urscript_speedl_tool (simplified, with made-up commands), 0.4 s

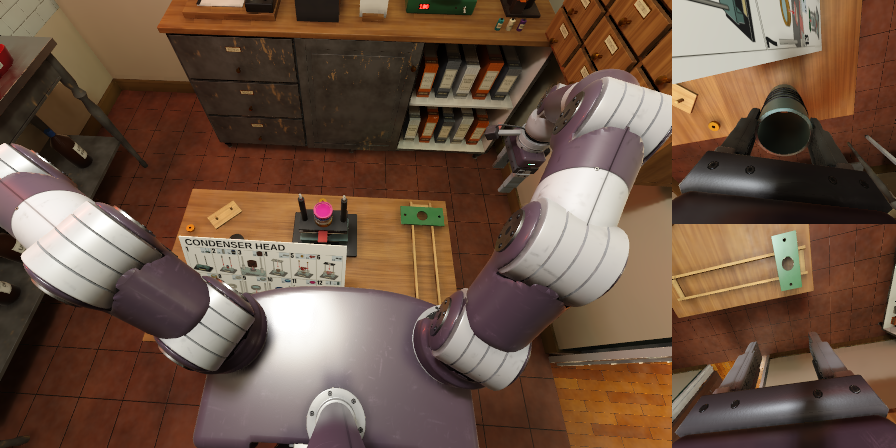R 430 620 455, 0 100 0, 6 0 100, 67. L -471 790 254, -1 100 -1, -43 -1 -90, 66. Base. Head 3 63. Camera 934, 0 89 45, 100 0 0

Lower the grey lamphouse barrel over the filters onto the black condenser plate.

right: speedl(in_tool([-0.001, 0.001, 0.001, 0.00, 0.00, 0.00]), a=5)
right: rq_move(74)
left: speedl(in_tool([-0.016, -0.191, -0.136, 0.01, 0.01, 0.02]), a=5)
left: rq_move(103)
set_base([0.000, 0.000, 0.000])
set_head([0.00, 0.00])
